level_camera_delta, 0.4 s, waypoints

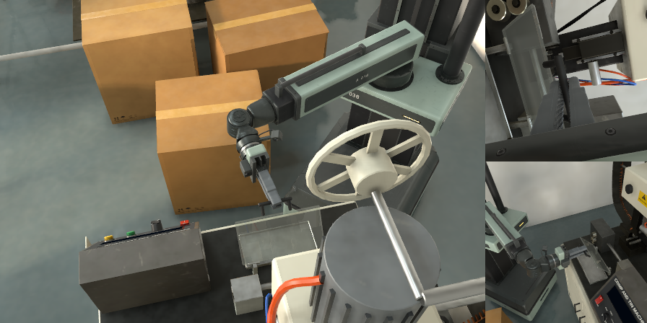R 39 1094 668, 36 11 -93, 3 -99 -11, 10. Camera 2037, -3 81 59, 100 4 0

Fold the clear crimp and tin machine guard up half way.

R501497497499500500530
